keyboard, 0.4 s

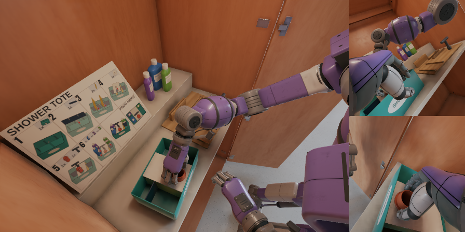R -21 586 246, 3 100 -2, -55 0 -84, 55, tips 15 12 125, 21 81 126, 4 82 125, -13 80 122. L 129 570 198, -24 81 53, 33 59 -74, 26, tips 15 -27 124, 21 -68 125, 4 -67 125, -13 -67 122. Base. Camera 697, -5 74 67, 100 7 0

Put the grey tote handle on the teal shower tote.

R> r12 middle 0 -1 0
